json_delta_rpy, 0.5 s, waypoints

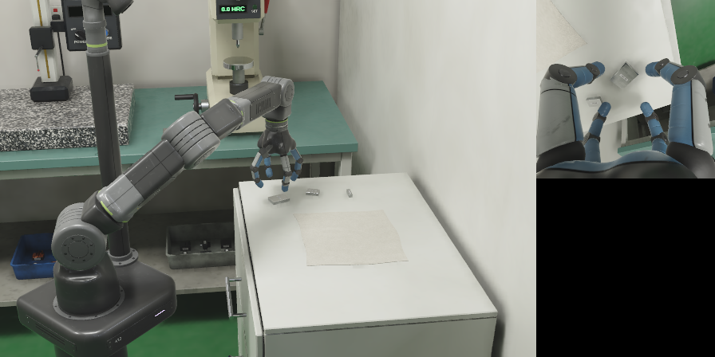R 128 572 67, 0 0 -100, -89 46 0, 81, tips 0 -49 147, 48 0 147, 0 48 147, -48 0 147. Camera 1252 -858 947, -57 70 -43, 78 62 -1

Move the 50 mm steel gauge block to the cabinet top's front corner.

{"arm": {"position": {"x": -0.2, "y": 2.0, "z": -19.4}, "rotation": {"roll": 0.1, "pitch": -0.1, "yaw": 3.4}, "grip": 0.56, "thumb": {"thumb_x": 0.0, "thumb_y": -0.2, "thumb_z": 0.6}, "index": {"index_x": 2.4, "index_y": 0.0, "index_z": 0.3}, "middle": {"middle_x": 0.0, "middle_y": 2.4, "middle_z": 0.3}, "ring": {"ring_x": -2.4, "ring_y": 0.0, "ring_z": 0.3}}}
